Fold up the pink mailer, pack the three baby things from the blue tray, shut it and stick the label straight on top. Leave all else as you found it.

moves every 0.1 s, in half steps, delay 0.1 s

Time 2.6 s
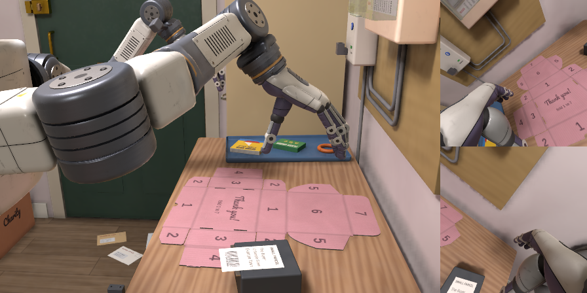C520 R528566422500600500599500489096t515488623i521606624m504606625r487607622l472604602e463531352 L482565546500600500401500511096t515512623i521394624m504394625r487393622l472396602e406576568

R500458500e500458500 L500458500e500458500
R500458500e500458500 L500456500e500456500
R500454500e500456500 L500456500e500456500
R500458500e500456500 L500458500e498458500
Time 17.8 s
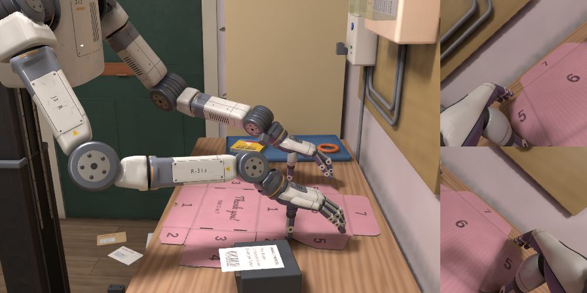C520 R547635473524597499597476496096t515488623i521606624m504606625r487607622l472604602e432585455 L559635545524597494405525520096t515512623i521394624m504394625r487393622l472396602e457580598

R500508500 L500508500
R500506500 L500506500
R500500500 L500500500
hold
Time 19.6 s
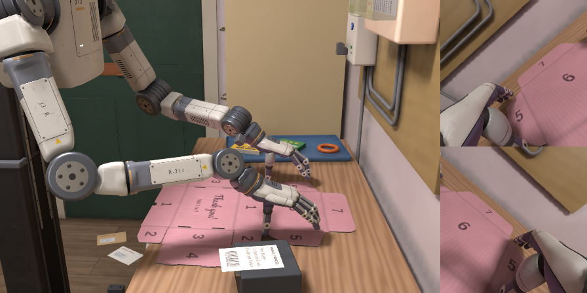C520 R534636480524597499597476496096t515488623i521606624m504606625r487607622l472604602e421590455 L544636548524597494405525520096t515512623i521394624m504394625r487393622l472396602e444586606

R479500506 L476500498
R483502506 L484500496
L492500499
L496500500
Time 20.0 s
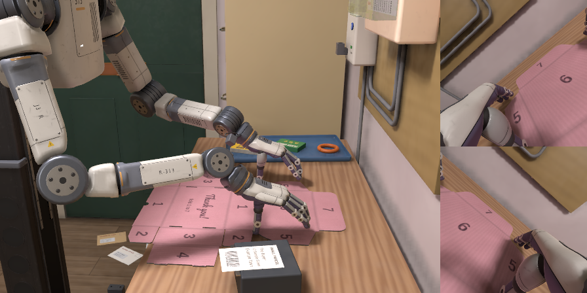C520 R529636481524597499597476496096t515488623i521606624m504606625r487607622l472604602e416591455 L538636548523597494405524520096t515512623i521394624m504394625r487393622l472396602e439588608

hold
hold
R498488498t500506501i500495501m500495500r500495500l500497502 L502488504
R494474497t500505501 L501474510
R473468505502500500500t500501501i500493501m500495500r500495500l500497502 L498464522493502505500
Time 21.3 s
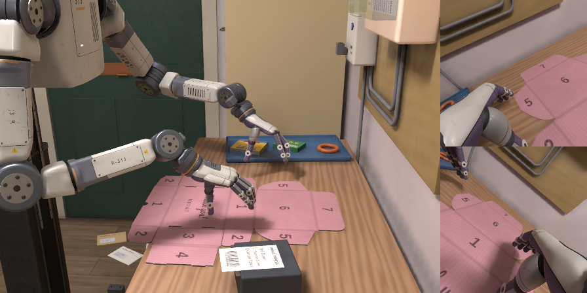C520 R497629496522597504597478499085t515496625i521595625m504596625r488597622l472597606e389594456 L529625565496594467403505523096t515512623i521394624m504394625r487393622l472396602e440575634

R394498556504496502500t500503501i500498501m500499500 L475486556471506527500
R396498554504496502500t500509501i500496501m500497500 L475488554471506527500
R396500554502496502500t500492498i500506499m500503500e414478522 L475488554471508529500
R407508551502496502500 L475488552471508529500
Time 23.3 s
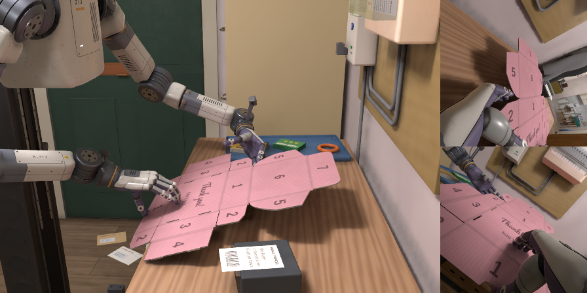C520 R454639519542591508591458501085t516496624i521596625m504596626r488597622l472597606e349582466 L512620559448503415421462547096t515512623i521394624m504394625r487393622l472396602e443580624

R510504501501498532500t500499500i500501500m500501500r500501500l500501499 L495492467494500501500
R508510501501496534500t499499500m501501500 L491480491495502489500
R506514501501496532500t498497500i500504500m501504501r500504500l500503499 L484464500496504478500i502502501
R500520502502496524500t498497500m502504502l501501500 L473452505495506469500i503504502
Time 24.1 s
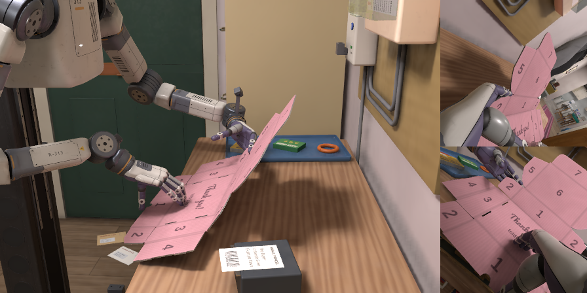C520 R455637519518598508598481502096t515491624i521602625m502603623r487602622l473600605e357586463 L503609552447511416416483551096t515512623i519393624m502390625r487393622l472396602e433582628

R492534501503498510500m505507503r500506500 L435496506510508463500i504503501m503506501e446488541
R494538501504498504500r500501500 L439508504513512465500m503507501e456486536
R496542500504498498500m506504503r500498500 L442516502517516465500i505501501m503508501
R498546500505498490500r500497500 L448524501517518467500i505499500m502509501
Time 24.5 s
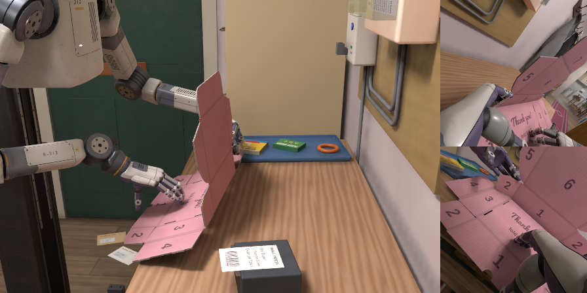C520 R453638519523597509597477502096t515488623i521605624m502608624r487610622l472604603e354585463 L491608555449531420415500553096t515512623i519397625m504390624r487392621l472396602e421579636

R502550500508500483500m507501503e491494511 L456528502517520469500i506498500m501510502r500502501
R506550503508500481500m506499503e499500510 L464532501517524473500m501512503
R508550503508498481500m506497504e517510494 L466536497518526478500i507499500m501515503
R512548499502498478500m504491504e539522468 L468542495522528480500m500518504
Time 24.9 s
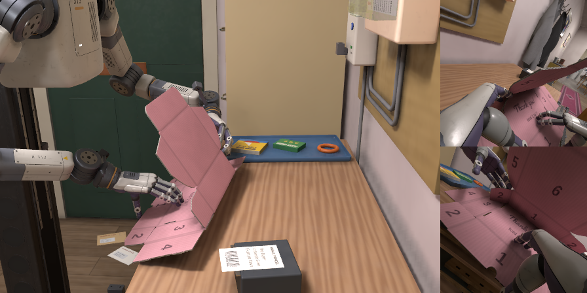C520 R453641520541590512591458498096t515488623i521605624m505615624r487608621l472604602e347581469 L484613557452552429422511561096t515512623i519395624m505385623r487392621l472396602e417577640

R514544497499496472500t500502501i500499501m502489504r500494501l500499501 L473544493524530480500m504522505r501503500
R510538499504498476500m501489503 L478546494526532480500i498499499m504525505r500501500
R506530499506498480500t500504501i500495501m498487501r501494501 L474552494528534485500i496499500m505528506
R504516496505498488500t500514504m497490500r501493501l500497501 L474552494527532487500m506534507
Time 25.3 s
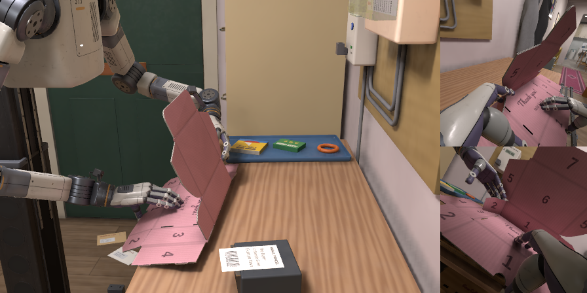C520 R454646520560579513580440497096t515483621i521606624m508613626r487607621l472603603e356585460 L482618558454567442431514571096t515512623i526395625m500379621r487394622l472396602e419575642

R505502492t500512504i500497501m497494499r501496501 L478548494525532490500i498498499m508536506r500499500
R503496488r500497501 L481544492523530492500m509536506
R503492488500498504500 L477544492521528494500m509537505
R503492488r500498501 L476540494518524496500m509537504
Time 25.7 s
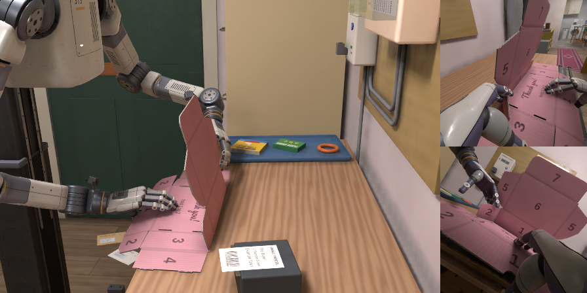C520 R452647519567573515574433496096t514485622i520603625m505606626r487604621l472600604e358585456 L483624559458581459442512581096t515512623i522395624m497384621r487393622l472396602e423575641

R503492488i501500500 L476538496518522498500i498500500m510535503
R501494486t502508502i501501500m500499500l500500501 L484532496516518498500m508522501
R501494486i500501500m500498500 L486528497514516497500i496501500m507514500
R495498487t501506501i500499500m500497500l501498502 L496522502i495504501m505497501
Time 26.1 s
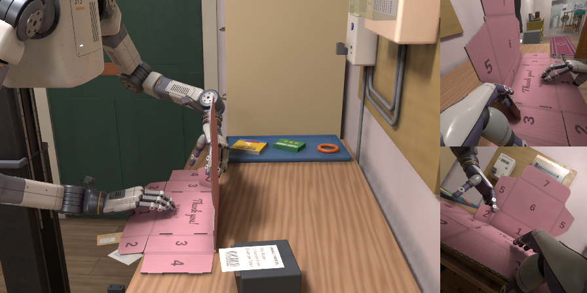C520 R451646516566574516575434497095t514493624i521600626m504604625r487602622l472600604e357584453 L481630558461588472453507588091t515512623i525391623m505421626r487393622l472396602e426575640

R493500489t500505501i500497501m500496500 L494520503508506503500i494505502m504493500
R495506489t500505501i500497500l501497501 L494518501i494506502m505486501
R499512492t500506501i500499500m500497500 Li493508503m504486500
R500514496t500506501i500498500m500497500l499500500 L496518500506502505500i492511504m505480501
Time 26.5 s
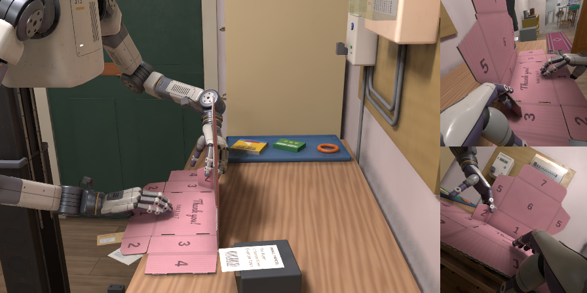C520 R450646513566574515575434496083t515500626i521596627m504600625r487602622l473596607e356583452 L481630559462589476456506590093t515512623i525388622m507421626r487393622l472396602e427575640

R502514498t500506500i500497500m500497500 L496516502i492513504m504479499
R502510498t500503500i500498500 Li491516505m504474499
R502508498t500496499i500499500m500499500 Li491517505m503472497
R502508498l500502499 Li490518505m503470496
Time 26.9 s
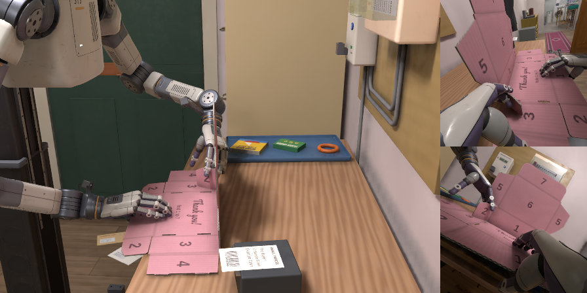C520 R450647513566573515575434496076t516507626i521597626m504599625r487602622l472594608e358584451 L480630559462589476457506590095t515512623i525387621m507417627r487393622l472396602e427575640

Li490520506m502467495
Li490522506m501466494
Li489522506m500464493
Lm502465493
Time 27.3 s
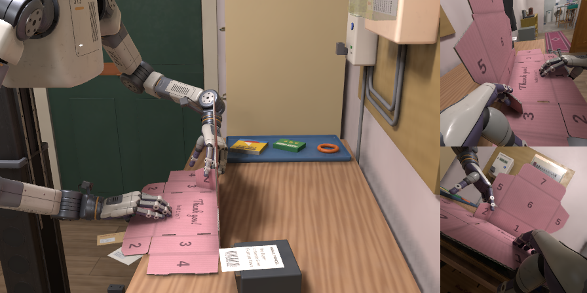C520 R450648513566573515574433496082t515502626i521598626m505600625r487602622l473593608e358584451 L480630559462590477457506590096t515512623i525387621m504410627r487393622l472396602e427575640

Li488522506m503463491
R502502500500500500500 L502502500500500500500m504461490
Lm505460489
Rt500501500i500497500m499496500l499501500 L502504498m506459487
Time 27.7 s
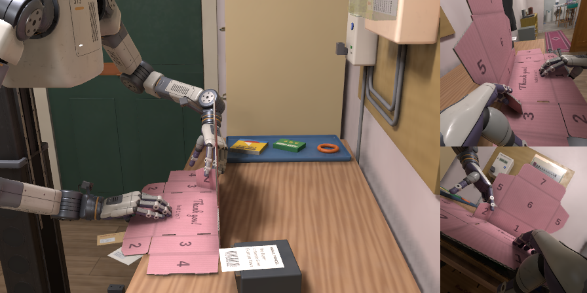C520 R450648513567573515574433496082t515502626i521598626m505600625r487602622l473593608e358584451 L480630559463590477458506590096t515512623i522387621m500404626r487392622l472396602e426575640

Ri500497500 Lm508459486
Rt500501500 Lm509459486
Rt500502500i500497500m500497501 Lm511461486
L498510500m512461486
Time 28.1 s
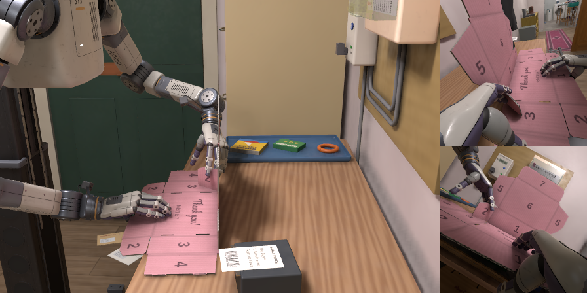C520 R450647513567573515574433496079t515503626i521596626m504598625r487602622l472594608e358584451 L481629559464590477457505590096t515512623i522387621m498401626r486392621l472396602e427575640

R502508498500500504500 L496518500499502506500m513462486
R502512496499498506500 L494528499499502510500m515462486
R502514496 L492530501501502510500i490523506m515462486
R504512496 Lm516462487
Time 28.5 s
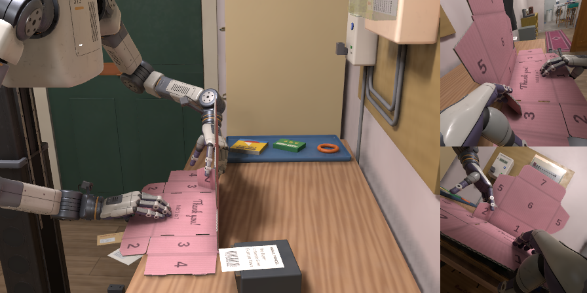C520 R450648513567573515574433497079t516505626i521596625m504599625r487602622l472594608e358584451 L480630559462590477457505590096t515512623i524386621m499400625r486392621l472396602e427575640

Li487523506m517463487
Li486523506m518464487
Lm519464487r501501500
Lm520464487
R506510497 Li485524506m521464487
R506508497 Li484524506m522464487
R508508497 Lm523464487
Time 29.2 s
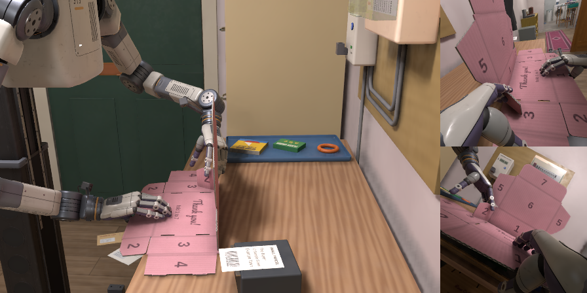C520 R450648512567573515574433497079t516505626i521597625m505599625r487602622l472594608e358584451 L480630559463590477457506590096t515512623i525386620m500399625r486393622l472396602e427575640

R508506497 Li483524506
Lm525465486
hold
R506508499 L496526500i482525506
Li482526506
Li481526506
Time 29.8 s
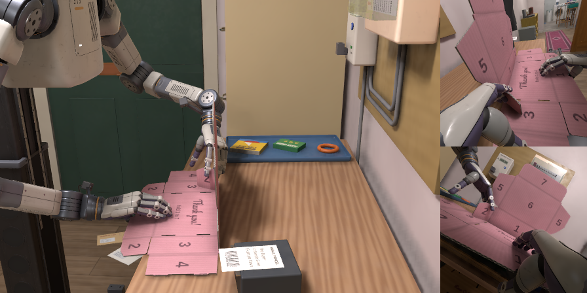C520 R450647512567573515574433497078t516504626i521596625m504599625r487602622l472594608e358584451 L480630559463590477457506590096t515512623i525384620m500399625r486393622l472396602e427575640

hold
Li481525505
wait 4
Li481524505
hold
hold
L496526498505502509500
hold
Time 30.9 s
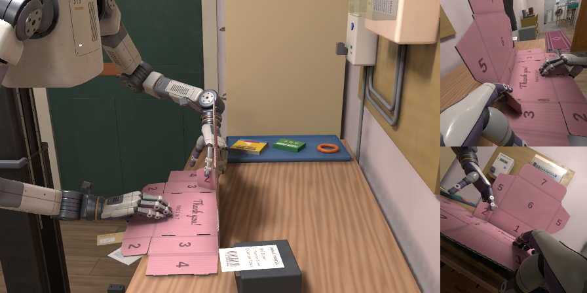C520 R450647512567573515574433497078t516505626i521596625m504599625r487602622l472594608e358584451 L480630559463590477457506590096t515512623i525386620m500398624r487393622l472396602e427575640

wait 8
R506508499
hold
hold
hold
hold
hold
L496528500
hold
L496528498505502509500i481524505
hold
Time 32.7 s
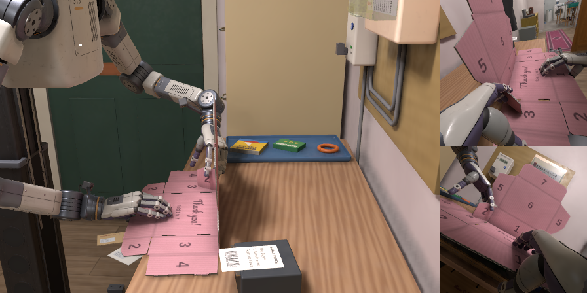C520 R450647512567573515574433497078t516505626i521596625m504599625r487602622l472594608e358584451 L480631559464590477457506590096t515512623i525386620m500398624r487393622l472396602e426575640

hold
hold
hold
L496528500
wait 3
L496528500505504511500
hold
hold
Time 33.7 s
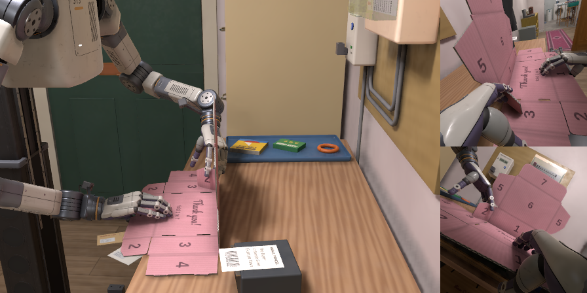C520 R450647512567573515574433497078t516505626i521596625m504599625r487602622l472594608e358584451 L481631559465591477457507590096t515512623i525386620m500398624r487393622l472396602e426575640

Li481524505
hold
L496528498
hold
L496528498507502511500
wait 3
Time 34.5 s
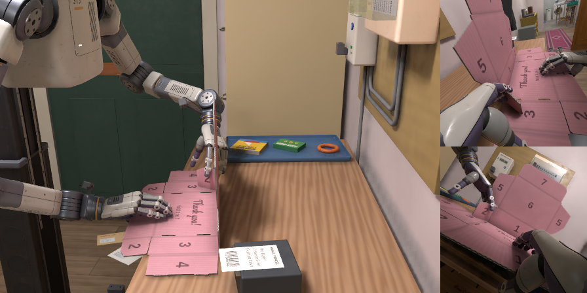C520 R450647512567573515574433497078t516505626i521596625m504599625r487602622l472594608e358584451 L481631559465591477458507591096t515512623i525386620m500398624r487393622l472396602e427575640

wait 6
L496530498
hold
hold
Lm525466487
hold
hold
hold
L496530498507504511500
hold
L496530498507502511500
hold
hold
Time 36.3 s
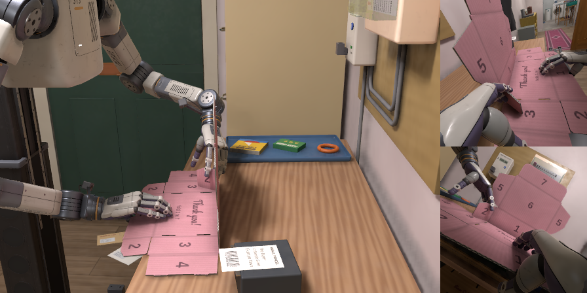C520 R450647512567573515574433497078t516505626i521596625m504599625r487602622l472594608e358584451 L481631559466591478458507591096t515512623i525386620m501398624r487393622l472396602e427575640

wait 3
L496532498
L496532498507504511500
hold
L496532498507502511500
hold
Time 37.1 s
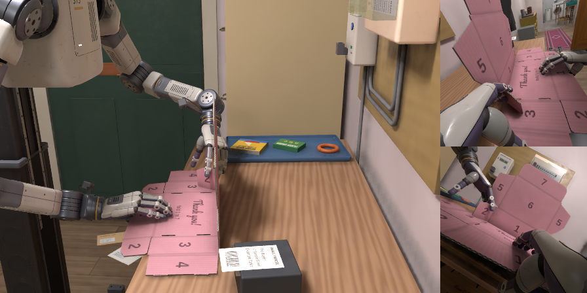C520 R450647512567573515574433497078t516505626i521596625m504599625r487602622l472594608e358584451 L481631559466591478459507591096t515512623i525386620m501398624r487393622l472396602e427575640

L494530497
L496524498502500516500m525466486
L496518498498494522500
L496508498491488529500i481524505
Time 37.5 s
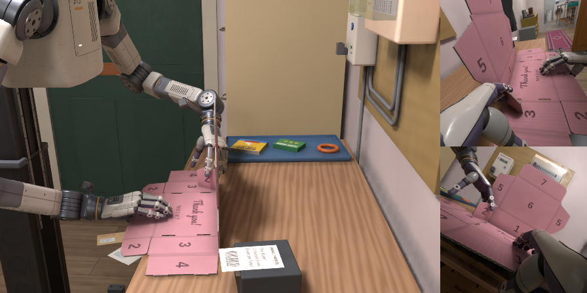C520 R450647512567573515574433497078t516505626i521596625m504599625r487602622l472594608e358584451 L481631559466591477458507590096t515512623i526385620m501398624r487393622l472396602e426575640

L496498500485484533500i481524506
L498490502479482534500i481524506m525466487
L500486500477482532500i481524506m527466487
L504484498473480530500i484526506m528466486
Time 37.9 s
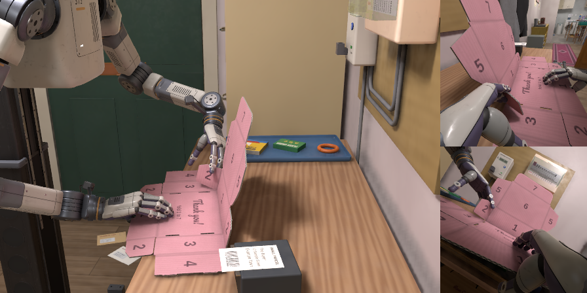C520 R451647512566573515574433497079t515504626i521596625m504600625r487602622l472594608e358584451 L481628559454580462445507583096t515512623i521382619m499399624r486393622l472396602e425576640

L508486499471480527500
L514488501469478527500
Rt502500500 L516488500469478527500i487526506m529465487
Rt503501500 L520488500469478529500i487522505m529466487
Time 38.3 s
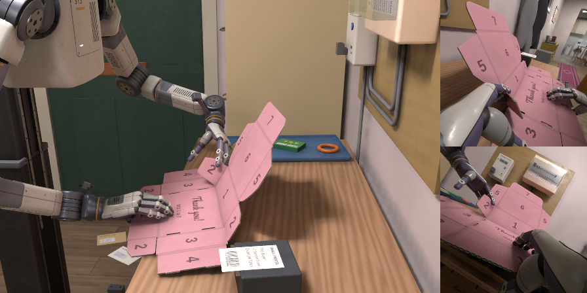C520 R451647512567573516574433497080t514504625i521596625m504601625r487602622l472594608e358584450 L484624559449565444432509572096t515512623i518388621m497394623r486393622l472396602e423577639

L524490504471482529500i492515502m524487490r501501500
Rt499500500 L533488511475482530500i499497500m506501500
Rt499500500 L535490513479484530500t500497501i505491500m499509506r500503500l500502501
L536494518483486529500i506490499m495511508
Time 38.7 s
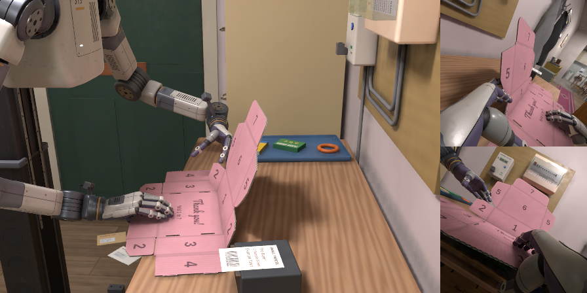C520 R451648512566573515574433497079t516505625i521596625m504600625r487602622l472594608e358584451 L489620559447542427421506561096t515512623i511405626m526366612r487394622l472396602e422580635

L531498515488490521500i507495499m492517508
L517500510495496512500i506498500m492514505
Li503498500m492513505
Li503497499m493515504
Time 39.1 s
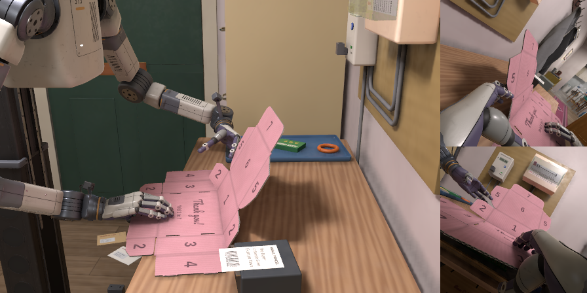C520 R451648512566573515575433497079t515505625i521596625m504600625r487602622l472594608e358584451 L493619561447530421417500556096t515509624i519400626m517381620r487396622l472398603e425581632

R500500500500500500500 L500500500i502497499m494517504
Li502496499m495517503
Rt500501500i500496501m500495500l500498501 Li501493498m497514502
Li500492498m497511502
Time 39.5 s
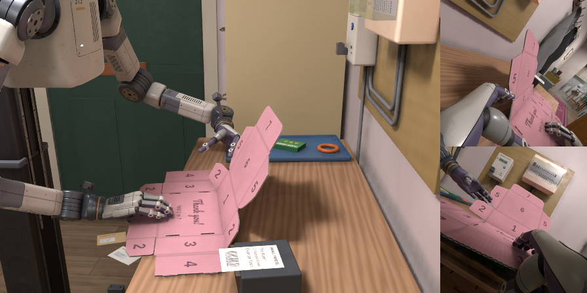C520 R451647512567573515574433496077t515505625i521595626m504598625r487602622l472594608e358584451 L494619562446530421417500556095t515509624i522400626m508398625r487396622l472398603e425581632

Rt500501500 Li499498499m497499500
Rm500496500 Li499501500m497494500
Lm498493500
hold
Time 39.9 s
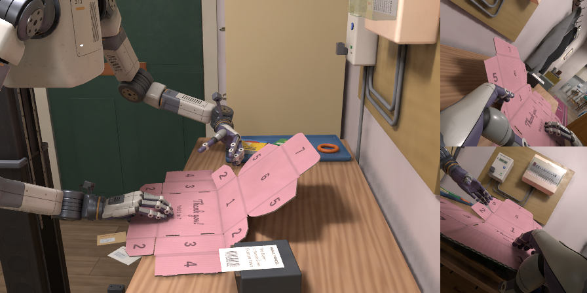C520 R451647512567573515574433496076t516505625i521594626m504597625r487602622l472592608e358584451 L493619562446530421417500556094t515509624i521400626m504399626r487396622l472398603e425581632

R498506500 L504498502
R498510502500500504500 L508494505500498502500t500498500i500497499m500501499r500502500
R498510502 L517494512497496506500t500495501m500500499r500503500l500502501
L528498521493496513500t500498500i500496499m500501500r500501500l500501501
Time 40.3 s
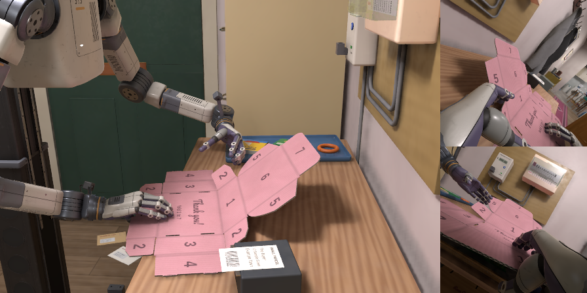C520 R451647512567573515574433496077t515505625i521595626m504599625r487602622l472592608e358584451 L494618562447530421417499556093t515508624i521401626m504398625r487397622l472398603e425581632

L536502528490494519500t500497500i500500499m500505500r500504500
L538502528492494521500t500496500i500503499m500508500r500506500l500502501
L544508526496488516500t500495500i500510499m500510500l501508504
L552514527505482509500t500493500i500505500r500507500l500508504
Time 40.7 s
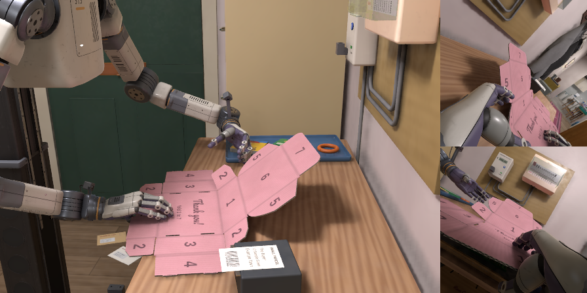C520 R451647512567573515574433496077t516505625i521596626m504599625r487602622l472592608e358584451 L501618567447518417415492552083t515503625i521403626m504404625r487403622l472400605e431581631

L560524528512474503500t500489500i500511500m500506500r500512500l500508503
L564528526518470500500i500504500m500503500r500508500l500506502
L566528522518466498500t499500500i500500499r500501500l500505501
L566526520518464498500t500497500i500505500m500505500r500505500l500506501
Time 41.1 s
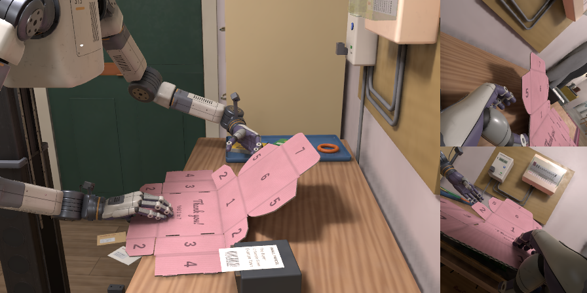C520 R451647512567573515574433496077t516505625i521596626m504599625r487602622l472592608e358584451 L514623573463525411407486535065t515492625i521413625m504411625r487413622l472410609e434580629

L567522512515464495500i500506500r500505500l500505500
L570514505509464491500i500506500m500505500
L569508497505466490500t500500499i500501500m500501500e504510480
L563506494505466490500t500486499i500508500m500504500e504510478
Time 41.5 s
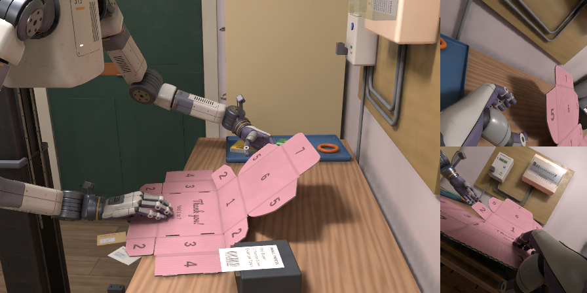C520 R451647512567573515574433496077t516505625i521596626m504599625r487602622l472592608e358584451 L527627575484533407402488513058t515490625i521418625m504416625r487418622l472416609e435581627

L545504492503476492500t500498500i500501500m500501500
L527502495501486494500i500499500m500502500
L512500499500494498500
hold
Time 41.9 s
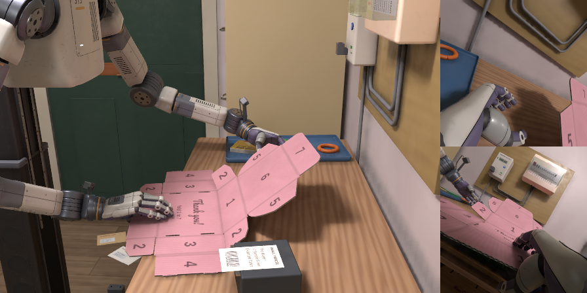C520 R451647512567573515574433496077t516505625i521596626m504599625r487602622l472592608e358584451 L537628574502535406400493495052t515487624i521420625m504418625r487418622l472416609e436583623

L500500500
hold
hold
R501508508500502504500
R506508517500504504500
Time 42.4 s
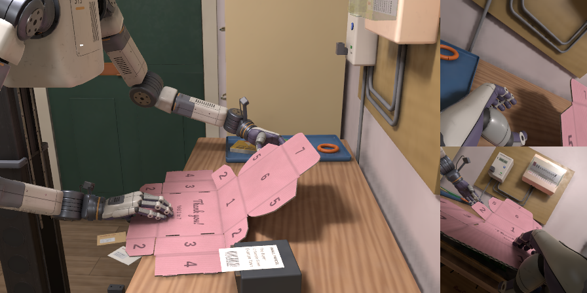C520 R451647512567573515574433496077t515505625i521596626m504599625r487602622l472592608e358584451 L537627574502535406400493495053t515488624i521419625m504419625r487418622l472416609e436583623

R511508527500508504500
R515508536500512504500
R516508540500514504500
R518508540500514504500
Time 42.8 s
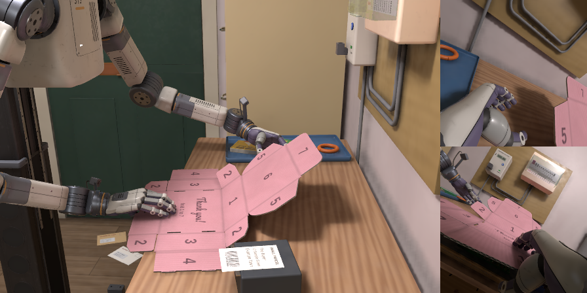C520 R453647517568573510574433491077t515505625i520596626m504599625r487602622l472592608e358586458 L537627574502535406400493495053t515488624i521419625m504419625r487418622l472416609e436583623

R516508538500512504500
R515508534500512504500
R512508523
R507508513500504504500
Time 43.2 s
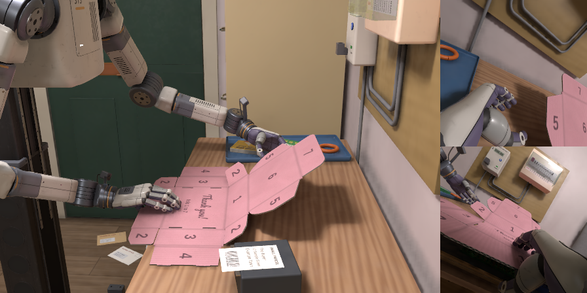C520 R456648523568573505573433485077t515505625i520596626m504599625r487602622l472592608e360588469 L537627574502535406400493495053t515488624i521419625m504419625r487418622l472416609e435583623

hold
hold
hold
R506500503 L494500499499504506500
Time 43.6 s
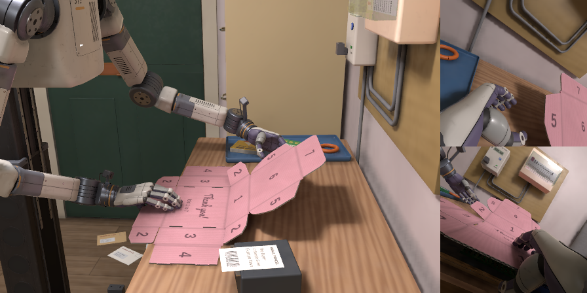C520 R457648525568573504572433484077t515505625i520596626m504599625r487602622l472592608e360589471 L537627574502535406400493495053t515488624i521419625m504419625r487418622l472416609e436583623

R512492501500498504500 L488498497499510512500
R514484501500492504500t501501500 L481496492498518520500
R512480501500482502500t501502500 L475496490498524526500
R506484503502472502500t500502500i500498500m500498500l500499500e500496456 L469494489497526530500
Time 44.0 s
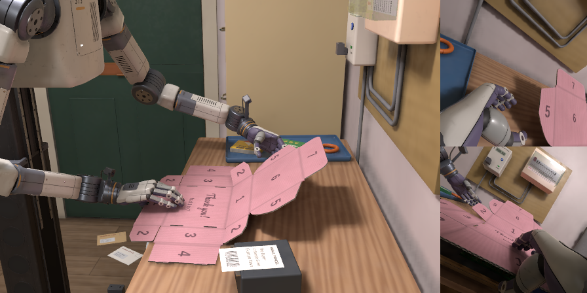C520 R458646525567574505574434486074t515505625i521593626m504595625r487602622l472592608e360588470 L535627573494534406401485501053t515488624i521419625m504419625r487418622l472416609e437581625

R503490508502468500500t499503500i500497500m500498500 L469494485497526530500
R503494530500474500500t499504500i500496500m500497500l500499500 L472494475496522526500
R503496530500486500500t500506500i500496500m500497500l500499501 L484496476494514516500
R500498518t500507499i500496499m500496500l500498501
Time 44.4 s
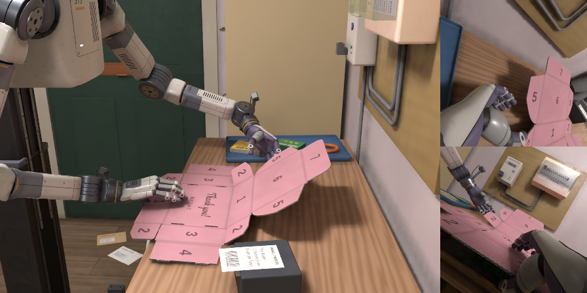C520 R459643529564574519575434501066t515510625i521588626m504591625r487602622l472590609e362588462 L527625569470527409408465520053t515488624i521419625m504419625r487418622l472416609e443577628

R500500502500498500500t500508499i500495499m500496500l500497501
Rt500509499i500493500m500493500l500496500
Rt501511498i500491499m500491499r500499500
R500500504i500491499m500492499l500492500 L498500496500500502500
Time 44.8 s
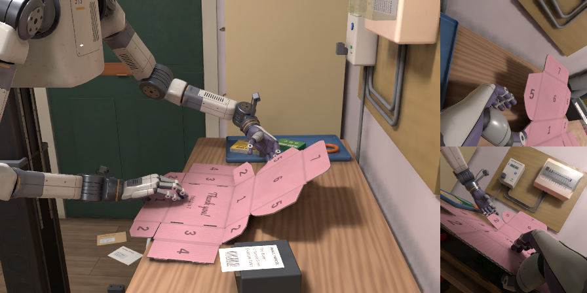C520 R459643530564574519575434502052t515518624i521583626m504586625r487602622l472587610e362588463 L527625568469526409409464521053t515488624i521419625m504419625r487418622l472416609e444577627

R500498516500498500500t500505499i500493499m500492500l500491500 L495498487500504504500
R503498532500496500500t499503500i500494500m500493500l500492500 L491498471497506508500
R507502553500496500500t499500500i500496500l500495500 L490496437491506509500
R506508561t499498501i500499501r500501500 L488496414487504511500
